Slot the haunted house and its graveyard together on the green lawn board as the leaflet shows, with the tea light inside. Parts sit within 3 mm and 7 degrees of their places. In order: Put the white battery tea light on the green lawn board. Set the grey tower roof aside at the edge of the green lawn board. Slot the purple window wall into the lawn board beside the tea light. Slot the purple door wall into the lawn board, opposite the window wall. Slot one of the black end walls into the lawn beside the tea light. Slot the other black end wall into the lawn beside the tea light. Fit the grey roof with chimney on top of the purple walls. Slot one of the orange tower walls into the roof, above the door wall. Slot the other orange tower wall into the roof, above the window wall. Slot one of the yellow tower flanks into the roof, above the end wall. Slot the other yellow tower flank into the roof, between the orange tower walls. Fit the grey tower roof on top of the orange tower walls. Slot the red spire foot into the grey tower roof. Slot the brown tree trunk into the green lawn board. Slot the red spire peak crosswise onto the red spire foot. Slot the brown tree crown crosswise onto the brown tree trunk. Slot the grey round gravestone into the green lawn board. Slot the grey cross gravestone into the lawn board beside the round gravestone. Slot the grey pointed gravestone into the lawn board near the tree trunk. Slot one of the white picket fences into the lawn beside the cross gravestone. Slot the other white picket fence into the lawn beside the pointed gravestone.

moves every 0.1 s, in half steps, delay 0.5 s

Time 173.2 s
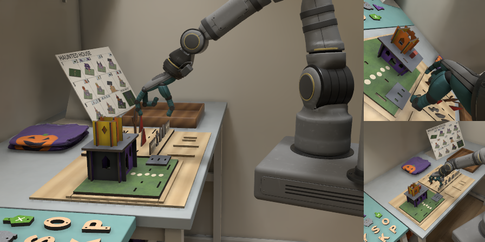C514 R482568542500600500401500516043t513501600i513578601m505537562e574481527

R502526502
R500510502
hold
hold
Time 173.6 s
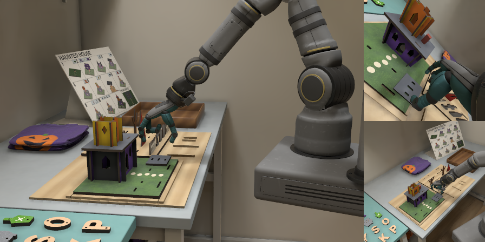C514 R484588543500600499401500516043t513501600i513578601m505537562e564485532

hold
R500510500
R500520502
R500526502
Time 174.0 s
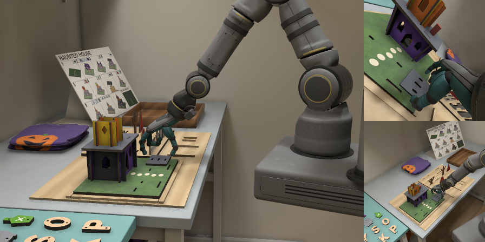C514 R484595543500600500401500516043t513501600i513578601m505537562e559487532

R500524502t500502498i500497497
R500520500t500505494i500495494
R500516500i500495494
R500516500t500505494i500496494
R500512502t500504496i500495496
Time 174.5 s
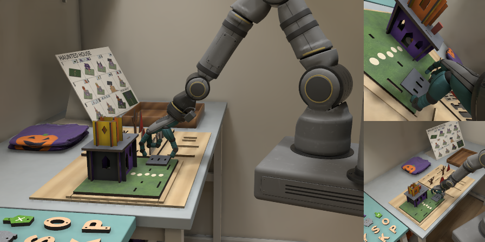C514 R484596543500600500401500516043t513501600i513578601m505537562e557488532

R500510502t500502499i500499500
Rt501506502i501493501m500500499
Rt501513502i502486500m500500497
Rt501519500i502482497
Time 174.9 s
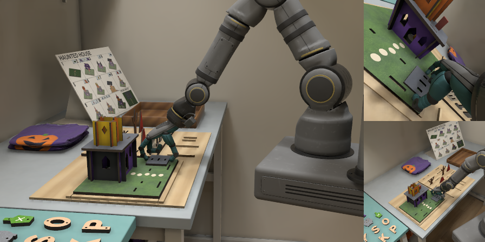C514 R484600543500600500401500516037t513505595i513573595m505537562e555489532

Ri502483496m500500497
Rt501520497i502483494m500500497
R500502502t501517497i502486495
R500496502t501513498i502490497m500500497
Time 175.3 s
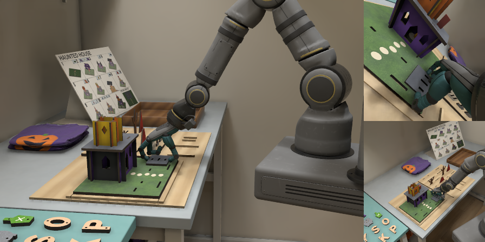C514 R484601543500600500401500516034t513507592i513571593m505536562e554490532

R502488502t501509499i501494498
R502480500t501507500i501495499
R500472500
R500472502t500508499i501492498m500500501
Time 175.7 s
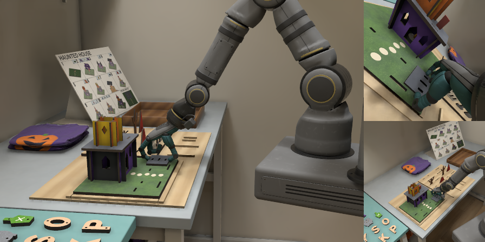C514 R484600543500600500401500516033t512507594i513568593m505537558e554490532

R500480502t500509498i501492497
Rt500510498i501491497
Rt500511498i501490497
hold
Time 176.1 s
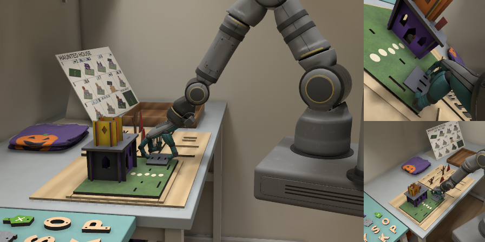C514 R484599543500600500401500516032t513508593i513569593m505537555e556489532

Rt500512498i501489497m500501499
R500496502
R500484502t500514497i502487496
R500464500
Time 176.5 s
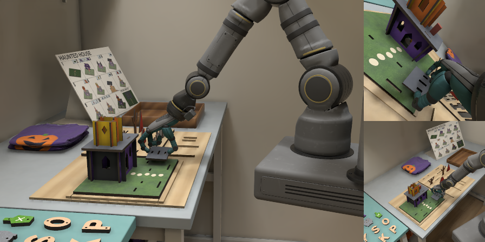C514 R484595543500600500401500516032t513508593i513569592m505537556e559487532

R500436500
R500412500t500516497i502485496m500500499
R499390504
R500380502t501517496i502484495m500500498
R498384500
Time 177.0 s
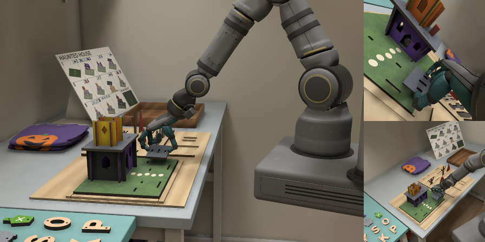C514 R484593543500600500401500516032t513508593i513569592m505538555e559487532

R498392498
R488412488496500499500
R467440469492500500500
R450462454488500500500
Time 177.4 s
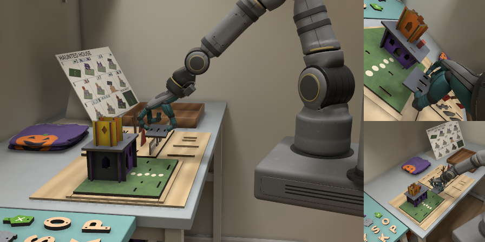C514 R484576543500600500401500516032t513508593i513569592m505538555e570483531

R433478444485500501500
R420494431482500500500
R409504421479502502500
R408510419477502502500
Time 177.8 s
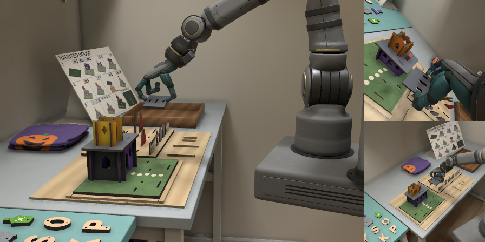C514 R483558542500600500401500516032t513508593i513569592m505538553e578480521

R420514429481502502500
R437522445485502501500
R460528466
R481528482496500501500
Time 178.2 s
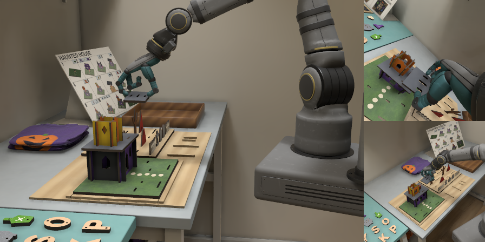C514 R470554530500599489401502516032t513508593i513569592m505538553e573482530

R495520495
R502510500
Rt500518496m500500499
hold
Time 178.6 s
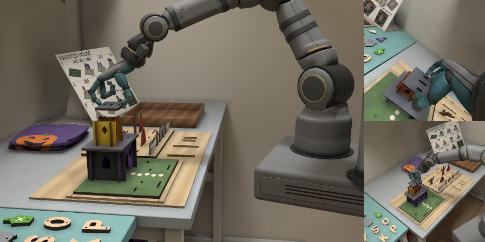C514 R456557517500598479402504517032t513508593i513569592m505538553e558489536

hold
R500500502
hold
hold
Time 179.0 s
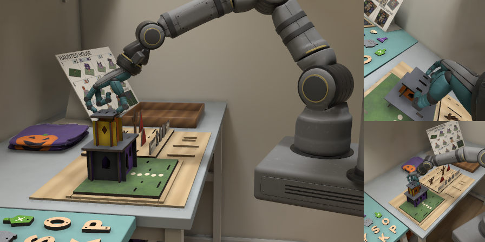C514 R455561516499597478401503517032t513508593i513569592m505538553e555490536

R500500502498500502500
R502502502493500503500
R502504502487498504500
R502504502489498504500
R499504504
R500504502
R500506502
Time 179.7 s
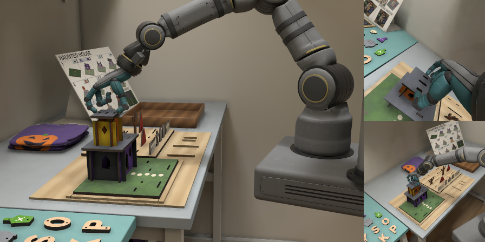C514 R455561516499597477401503517032t513509593i513569592m505538552e555490536

hold
hold
hold
R500502500504500499500
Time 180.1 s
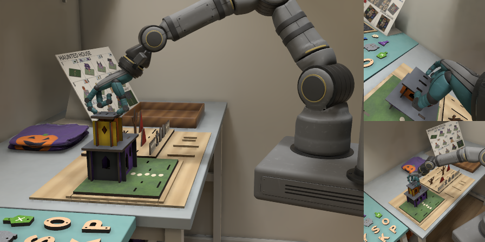C514 R455562516497596472401502516032t513509593i513569592m505538552e556491539

R500502498509500498500
R500502498511500498500
R500504500508500500500t500514497i502487497
Rt500505499i501495499
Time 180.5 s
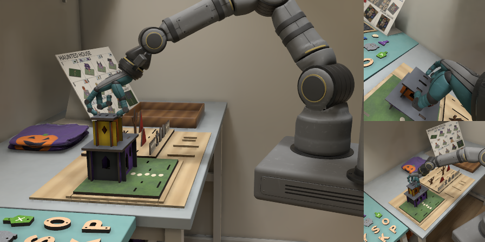C514 R454562516497596472401502516032t513509593i513569592m505538552e555491539

Rt500499501i500500501
Rt501498502i499501502
Rt500497503i500503503
Rt500497503i500504504
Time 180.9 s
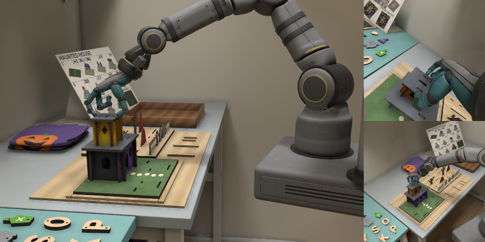C514 R454563516498597476401502516032t513509593i513569592m505538552e555491537

Rt499495505i500506507m500500502
Rt499494506i500506507m500499505
Rt500496504i500504504m500499507
Rt500499501m500499506
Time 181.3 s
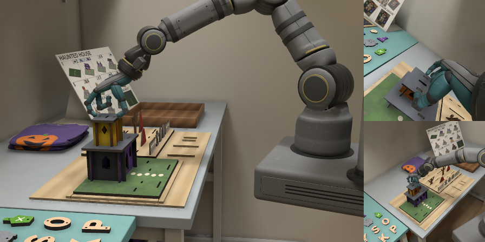C514 R454563516498597477401502516034t514507594i513570593m505538552e555491536

Ri500499499m500500505
Ri500500499
Rm500500502
hold
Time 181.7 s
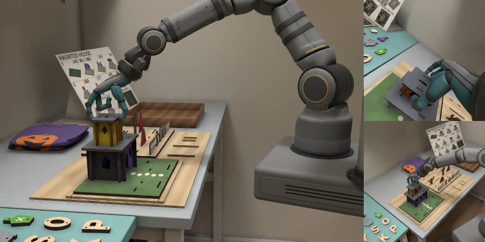C514 R454564516498597477401502516044t513501600i513578601m505537555e554491536

hold
R501484506
R500470508
R502460511
R502462511
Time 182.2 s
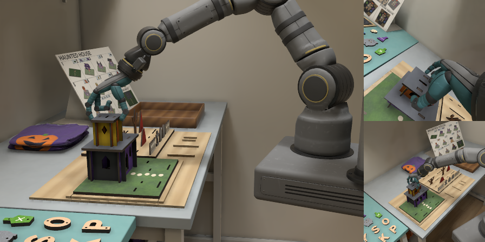C514 R454564516498597477401502516043t513501600i513578601m505536562e554491536

R500474508
hold
R500498502500500498500
hold
hold
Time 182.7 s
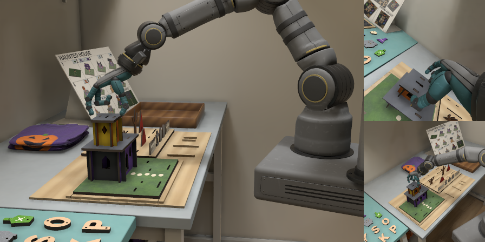C514 R455559517498597477401502516043t513501600i513578601m505536562e556490536

R500498500
Rt500499501i500502502m500500504
Rt500496503i502504504m499503518
Rt501491504i504506504m498520536
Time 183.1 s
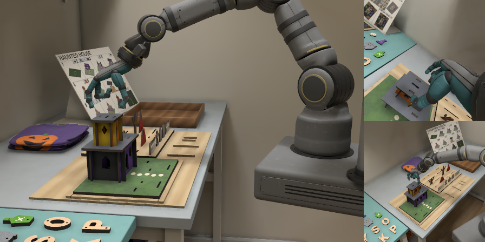C514 R455556518498597478401502516043t513501600i513578601m505536562e557490536

Rt502490502i505508502m498547538
Rt501494501m499546526
Rt499497500i502504500m500536509
Rm500517501
Rt499499500
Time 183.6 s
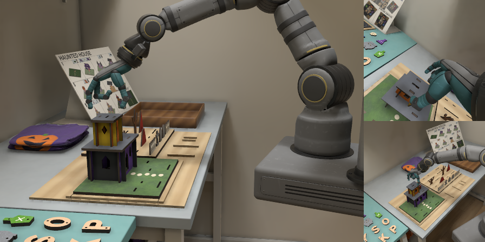C514 R455556517499597478401502516048t513499602i514582603m505536572e557490536

Rm500503499
R502498502t500507501i500497501m500498499
R503486507t500512501i500492500m500492499
R503476517t500512501i500488501m500488500
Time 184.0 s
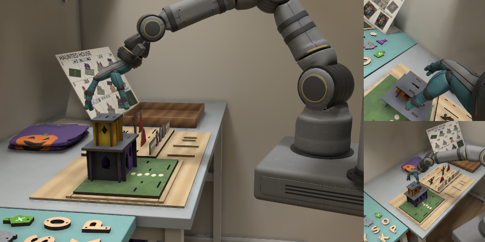C514 R455556517499597478401502516081t514490604i518589604m503584606e557490536

R508488544504500501500t500512500i500490500m500487500
R515512572506500499500t500512500i500490500m500488501
R522532596508500500500t500512500i500490500m500488500
R524540609510500500500t500513500i500490500m500488500
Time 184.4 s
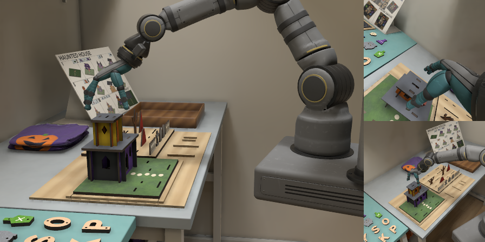C514 R455556517499597478401502516081t513493604i518587605m503588605e557490536

R525544615510500500500t500512500i500489500m500488500
R524546617511500498500t500510500i500488500m500488500
R524546617511500498500t500503500i500493500m500495500e511524549
R525546615513500498500t500506499i500494499m500497499e511526549
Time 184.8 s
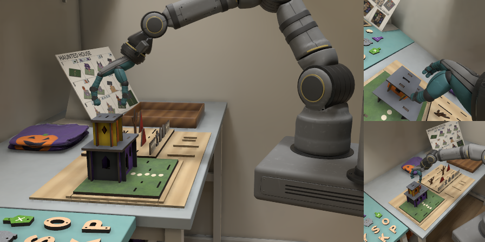C514 R456555526499598480401502516052t513508605i518573606m503573605e559489538

R525546615512500500500t500501500i500496500m500497500
R525544615510500500500t500503499i500496499m500498499
R525546615510500500500t501512497i499491498m500495499
R525546613510500500500t500501500i500499500m500499500
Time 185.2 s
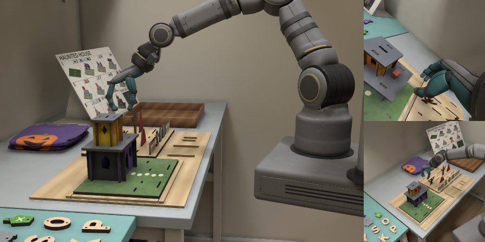C514 R461564548499599487401501516025t513521605i518559606m503558606e561491545

R523546602510500500500t500507498i500495498m500497499
R518544585508500500500t499496502i500503501m500500501
R510542553t500502500i500498500m500499500
R506538524t501508498i500495499m500498500
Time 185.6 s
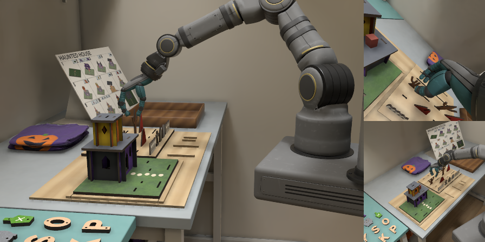C514 R465572569499600493401500516019t513524604i518554605m503555605e563497554

R501526504t500497500i500502500m500500501
Ri500504501
Rt499493502
Rm500501500
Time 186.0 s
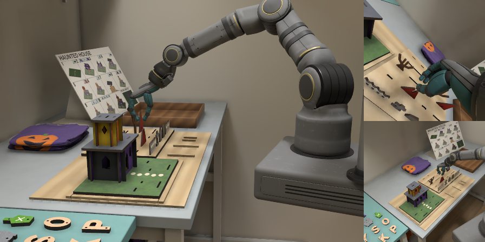C514 R469581587500600499401500516011t513528604i518551604m503553605e565504562

hold
hold
hold
R500512500
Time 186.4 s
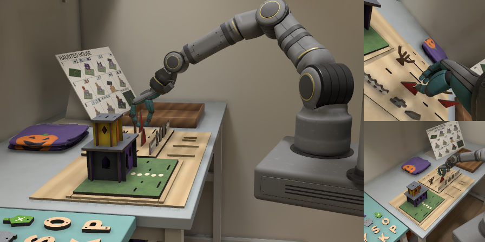C514 R470585588500600499401500516013t513527604i518552605m503553606e564507564

R500528500502502500500
R500542500
R500546498
R500542500
R500536500
R500522500
